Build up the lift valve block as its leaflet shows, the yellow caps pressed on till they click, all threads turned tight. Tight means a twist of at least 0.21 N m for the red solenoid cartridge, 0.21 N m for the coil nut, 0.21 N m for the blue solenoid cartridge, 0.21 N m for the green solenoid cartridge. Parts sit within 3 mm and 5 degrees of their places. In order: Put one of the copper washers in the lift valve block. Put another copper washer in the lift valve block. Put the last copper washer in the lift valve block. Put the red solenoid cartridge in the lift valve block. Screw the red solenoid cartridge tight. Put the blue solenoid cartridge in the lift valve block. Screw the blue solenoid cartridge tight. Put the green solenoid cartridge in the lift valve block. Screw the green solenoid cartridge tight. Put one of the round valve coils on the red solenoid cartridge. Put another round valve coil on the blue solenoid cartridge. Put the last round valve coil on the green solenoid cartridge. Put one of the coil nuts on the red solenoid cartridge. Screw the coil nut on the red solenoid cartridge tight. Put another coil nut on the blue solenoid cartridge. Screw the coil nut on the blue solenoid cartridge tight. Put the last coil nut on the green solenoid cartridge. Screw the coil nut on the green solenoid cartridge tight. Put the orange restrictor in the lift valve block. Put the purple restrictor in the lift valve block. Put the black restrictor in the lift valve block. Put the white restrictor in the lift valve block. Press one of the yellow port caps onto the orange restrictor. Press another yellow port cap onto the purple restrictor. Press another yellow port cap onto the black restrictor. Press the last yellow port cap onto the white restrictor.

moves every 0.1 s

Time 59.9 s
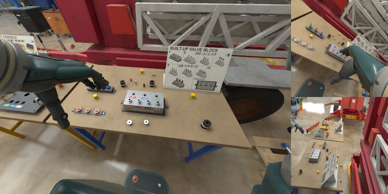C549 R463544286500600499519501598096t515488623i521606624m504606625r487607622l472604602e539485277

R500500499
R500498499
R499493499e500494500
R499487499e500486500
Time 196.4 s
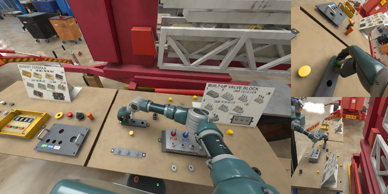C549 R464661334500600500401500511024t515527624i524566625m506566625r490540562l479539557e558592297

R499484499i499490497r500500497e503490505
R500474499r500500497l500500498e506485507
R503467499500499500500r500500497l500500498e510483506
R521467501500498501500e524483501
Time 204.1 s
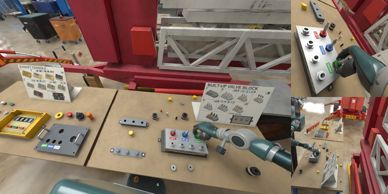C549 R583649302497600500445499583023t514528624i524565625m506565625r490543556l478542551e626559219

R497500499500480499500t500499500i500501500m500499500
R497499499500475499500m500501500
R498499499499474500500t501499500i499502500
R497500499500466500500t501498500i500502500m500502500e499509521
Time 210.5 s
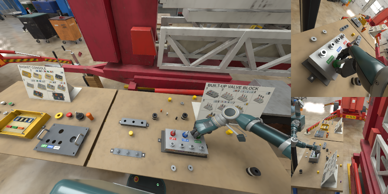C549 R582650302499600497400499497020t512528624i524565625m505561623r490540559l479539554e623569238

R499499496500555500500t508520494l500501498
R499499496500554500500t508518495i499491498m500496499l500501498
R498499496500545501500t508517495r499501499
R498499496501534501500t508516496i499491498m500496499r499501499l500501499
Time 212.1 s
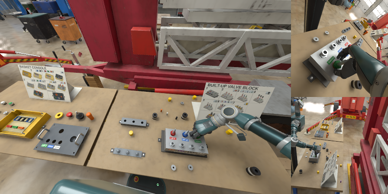C549 R582650302499600497404498471039t515520624i524573626m506574625r490540562l479539556e623570240

R499499500500446498500t500501500i500500499r500500502
R499500499500446498500r500500502l500501503
R499500499500446498500r500500502l500500502e486504535
R499499499501446498500
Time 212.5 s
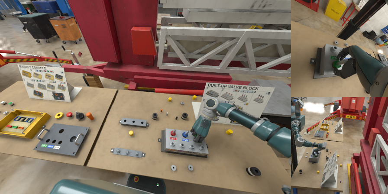C549 R582649301501600498454499411037t515521624i524573625m507573625r490540565l479539559e617573256

R499499499501446498500t500505500i500496500m500496500r500500502
R500500499500446498500i500491500e490498521
R500500499500456498500t500505500i500496500m500496500
R499499500500477499500t500501500i500496500m500496500
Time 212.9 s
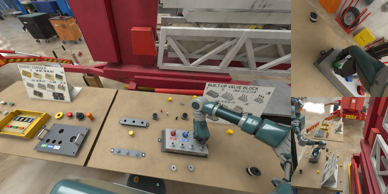C549 R582649301503600499521499402028t515525624i524567625m507569625r490540566l479539560e614572264

R499500499500493499500t500499500i500499500m500496500
Rt500501500i500501500m500499500
Rt501511498i499496499m500498499r500501499l500500499
Rt502521494i499491497m499493497r500500497l500500497
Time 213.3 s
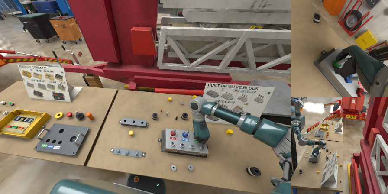C549 R582649301503600499524499403025t515526624i523566625m507566624r490540566l479539559e613572265

R499499500t503528490i498487496m499489495l501500497
R500499499r500500497
Rt503524492m500491497r500500497l501501497
R500499499t502519494i499489497m500493498r500500497
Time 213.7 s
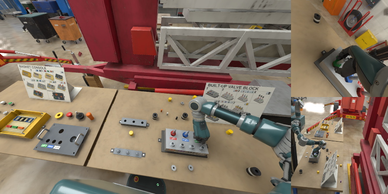C549 R582649301503600499523498403022t514528624i523566625m506565624r490540562l479540555e613572265

Rt503522493i499488497m500491497r500500497l500500498
Rt503525491i499487496m500490496r500500497l500500498
R500500499501503500500t504526491i498486496l500500498
R500500499501520500500r500501498l500501498
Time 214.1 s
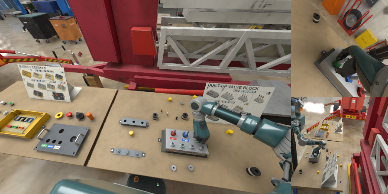C549 R582649301503600500518499402021t513528624i524565625m506564624r491540559l479540553e614572265

R500500500500541500500
R500500500500552501500
R500500499500554501500t506523492i498488496m500492497r499501499l500501499e511498478
R500500499500554500500
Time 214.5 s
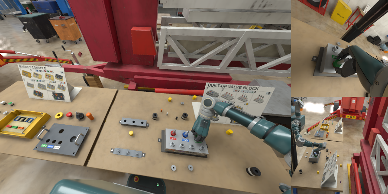C549 R582650302502600497447499415021t512529624i524565625m506564624r490541557l478541551e617573258

R500500498500555500500t507521493i498489497m500493498
R500500498501555501500m500494498r500501499
R500500498500555501500t507520494
R500500497500555501500t507519494i498490497r500501499e512487458
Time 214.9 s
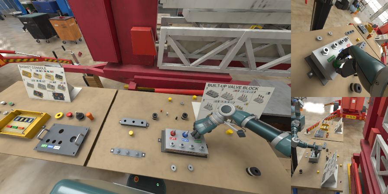C549 R582650302500600497402499479021t512529624i524565625m506563624r490542556l478542551e622571243

R499500497500555501500m500495498r500501499
R499500497500555501500t507518495
R499499497500553501500t508518495
R499499497500544500500
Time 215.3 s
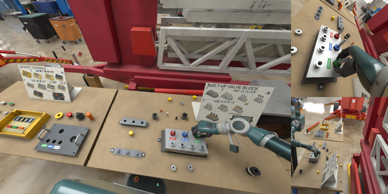C549 R583650302498600498416499554021t513529624i523566625m506564624r490543556l478542551e626564226

R498499497500533500500
R498499497500527501500
R498499497500525501500t506517495
R497499498500511500500t502507498i499495499m500497499
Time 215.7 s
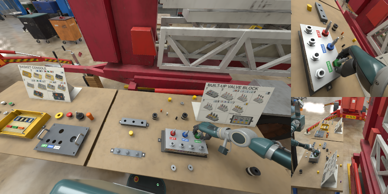C549 R583650302497600499442499581021t514529624i523567625m506564624r490543556l478542551e626560220

R496499498500491500500t499500500i500499500m500501500
R496500499500478500500t500499500i500501500
R496500499500474500500t500498500i500501500m500502500
R496500499500467500500t500498500i500502500m500502500e499509519
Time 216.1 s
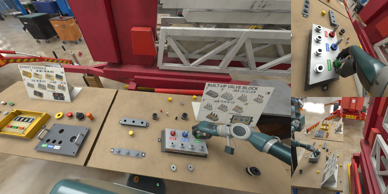C549 R583650302498600498419499559026t513526624i523568626m505566624r490543556l478542551e626562223

R497500499500456499500t500497500i500504500m500504500e498512528
R497499499501449499500t501494500i500504500m501507500r500500503l500500503
R498499500501447500500r500499504l500499503
R498499500500446500500t501497500m501503501r500498507l501498506
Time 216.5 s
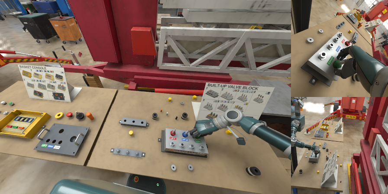C549 R582650302498600498401498489037t514521624i524573626m506573624r490542559l478541554e624568236

R498500500500446499500r500499504l500499503e488512545
R498499500500446498500r500501503l500500503
R499499499500446498500r500500502l500500502
R499500499500446498500
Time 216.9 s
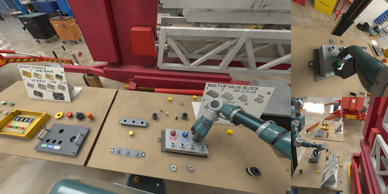C549 R582650301500600498439498421038t515521624i524573626m507573625r490541564l478540558e619572253

R500500499500446498500r500500502e486501532
R500499499500446498500t500504500i500494500m500495500r500499502l501499502
R499499499501446498500
Rt500504501i500494500m500495500
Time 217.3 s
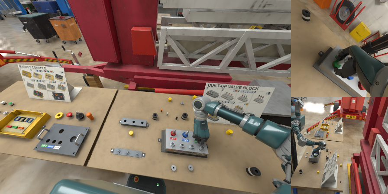C549 R582650301502600499511499401030t515524624i524568626m507569625r490540566l479539560e614573263

R499500500500512499500t500504501i500496500m500495500
R500501500500543499500t500504500i500498500m500496500e506501488
R500501500500553500500t501505499i500496499m500498499l500500499
R500500500500555500500t502515495i499492497m499495497r500500498l500500498
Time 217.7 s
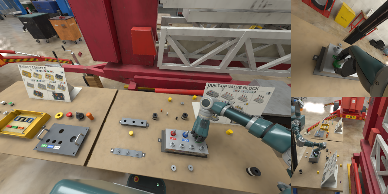C549 R582650301502600497454499411024t513526625i524565626m507565625r490540566l479539559e616573259

R500499499500555501500t504524492i498487496m499491496r500500497l500500497
R500499499501555501500r500500497l501500497e515493463
R500499498501555500500t506525492i498486496m500492497r500500497
R499499498500555500500t506525491r500500497l501501497
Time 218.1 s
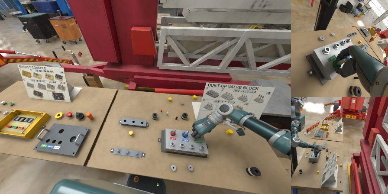C549 R582650302500600497404499472021t512528624i524564625m506562624r490540562l479539556e622571245

R500499498500554501500t506524492i498487496m500493497r500500497
R500499498500554501500t507521493i498489496m500494498r500500497l500500498
R500499497500555500500t506518495i498490497m500495498r500500497l500500498
R499498497501549500500t506515496i498491497m500496499
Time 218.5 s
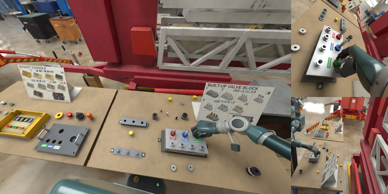C549 R583650302498600497413500549021t513528624i524565626m506563624r491540558l479540553e625565227

R499498497501537500500t506513497i498492498m500497499r499501498l500501498
R499499498501529501500t506512497i499491497
R498499498500526500500t505511497i499490497l500501499
R497498498500518500500t502507498i499494498m500498499
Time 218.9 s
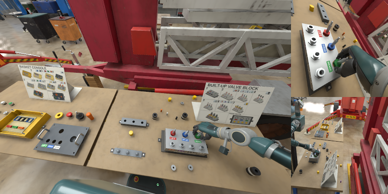C549 R583650302497600498440500580022t515528624i524566626m506564624r490541557l479541551e626560220

R497498498501499500500t499501500i499499500m500499500
R497499498501482500500t499500500i499501500m500501500l500499501
R497499499500475500500t499499500i500501500m500502500e500504513
R497499499500471500500t500498500i500501500m500502500
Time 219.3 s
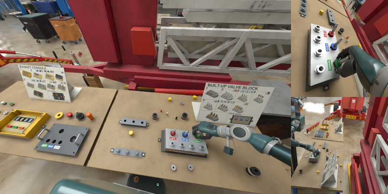C549 R583650302497600498422499563026t514527624i523568626m506566625r490541557l478540552e626561222

R497499499500461499500t500497500i500502500m500502500
R496500499500451499500t501494500i500506500m500506500r500500502l501500502
R497499500500447499500i500505499m501507500r500499504l501499504
R498499500500446499500i500502499l500499503e491516543
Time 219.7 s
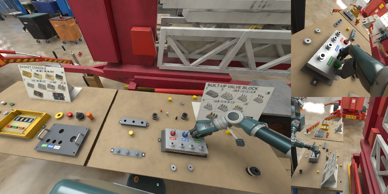C549 R582650302499600497400499497037t514521624i523573625m506573625r490540560l479539555e624568235

R498500499500446499500m500501500r500500505
R498500499500446499500r500500504l500500502e487510544
R499500499500446499500r500501503
R499499499500446498500r500500502l501500502
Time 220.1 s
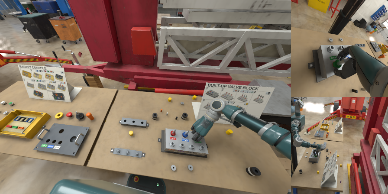C549 R582650302500600498433498426038t514521624i523573625m506573625r490540564l478539557e619572252

R499499499500446498500r500500502l501500502e486502533
R499499499500446498500t501503500i500498500m500498500l501500502
R500500499500445498500t501504500i500492500m500492500
R500500499501450498500t500504500i500491500m500496500
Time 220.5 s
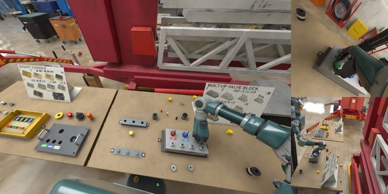C549 R582650301502600499507498400030t515524624i524568625m506568625r490540566l479539559e614573263

R499499499501470499500t500504500i500496500m500496500
Rt500503500i500501500m500496500
R500500500t500499500i501500500m500499500
Rt501510498i499494499m500497499r500500498l500501499
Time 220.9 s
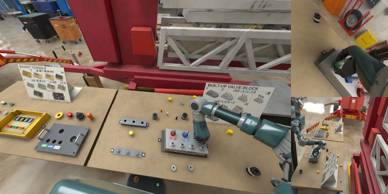C549 R582650301502600500523499403027t515525624i524567625m506566625r490540566l479539559e613572265

R499500500500505499500t502519495i499489498m500493497r500500497l500500497
R499500500500524499500t502523493i498488497m500490496r500500497e502499497
R499500500500544500500t502517495i499491497m500493497r500500497l501501497
R499500499500553501500t503519494i498488496m500492497r500500497
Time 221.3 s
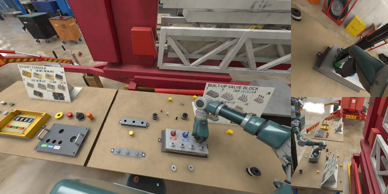C549 R582650302503600498480499402022t513528624i524565625m506564624r490540562l479540556e615573263

R499500499501554501500t504522493i498486496m500490497r500500497l501501498
R499500499500555501500t505525492i497485496m500489497r500500497l500500498e513497472
R499500499500555501500t505526491i497485495m500489496l500500498
R500500499500555500500t506526491i497486495r500501497l500500498
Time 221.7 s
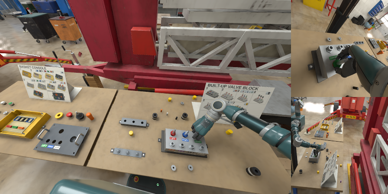C549 R582650302501600497416499446021t513528624i524564625m506563625r490540559l479540553e620572251

R500500498500554500500t506522493i498488496m499492497l500501498
R500500498500554501500t506519494i498490497m499494497r500501498
R500500498501555501500t506516496i498491498m500495498r500501498l500501499
R500500498501555500500t506514497i498492498m500496499l500501499e508478459
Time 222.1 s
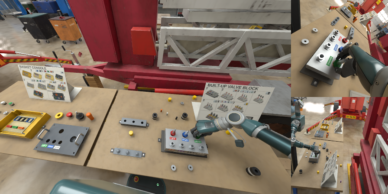C549 R582650302499600497403499523021t514528624i524565626m506563625r490542556l478541551e625567233

R500500497500552501500t505512497m500497499r499501499
R499500497500542501500t505511497i498492497r499502499
R499500497500531501500t504509498i499493498m501498499
R498500498500527500500t504510498i499491498m501497499r500501500
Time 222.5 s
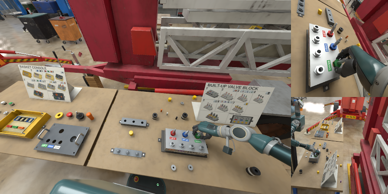C549 R583650302497600498431499572022t515528624i524566626m506564625r490543556l478542551e626561222

R498499498500524500500i499492498
R497499498501507500500t501504499i499497499m499498499
R497500498501487500500t500499500i499501500m499500500
R497500499500476500500i499501500m500501500
